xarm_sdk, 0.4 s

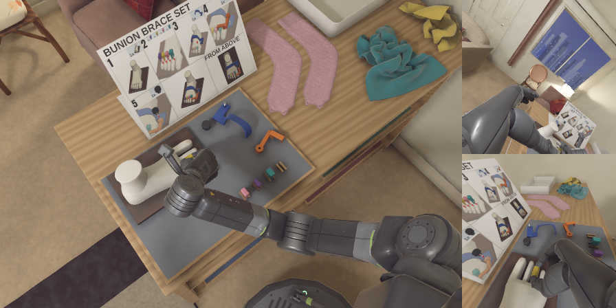R 572 -258 83, 60 -17 -78, -40 -91 -11, 8, tips 15 31 124, 15 62 125, 7 45 63, -10 43 56, -22 42 51. L 526 227 377, 11 -97 -21, -99 -11 2, 96, tips 15 12 123, 21 -106 124, 4 -106 125, -13 -107 122, -28 -104 102. Base. Camera 277 48 1019, 20 -36 -91, -87 -49 0
right.set_servo_cartesian([572.1, -257.9, 83.4, -172.3, -37.7, -28.8])
right.set_gripper_position(72)
right.move_thumb(15.0, 30.6, 123.8)
right.move_index(15.3, 62.4, 125.1)
right.move_middle(6.7, 45.1, 63.1)
right.move_ring(-10.2, 43.3, 55.6)
right.move_little(-22.1, 41.9, 51.1)
left.set_servo_cartesian([526.4, 226.8, 377.1, 175.8, -77.8, -79.3])
left.set_gripper_position(850)
left.move_thumb(15.0, 12.0, 123.1)
left.move_index(21.1, -105.6, 124.2)
left.move_middle(4.0, -106.2, 125.3)
left.move_ring(-12.6, -106.9, 121.5)
left.move_little(-28.1, -104.4, 102.2)
base.move(0.0, 0.0, 0.0)

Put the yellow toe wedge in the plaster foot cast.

right.set_servo_cartesian([571.6, -255.6, 64.2, -171.5, -39.4, -29.4])
right.set_gripper_position(0)
right.move_thumb(16.1, 44.0, 119.9)
right.move_index(17.2, 50.4, 121.2)
right.move_middle(6.7, 44.4, 63.7)
right.move_ring(-10.4, 42.7, 55.8)
right.move_little(-21.7, 41.9, 51.2)
left.set_servo_cartesian([526.5, 226.6, 377.1, 176.0, -77.7, -79.5])
base.move(0.0, 0.1, 0.0)
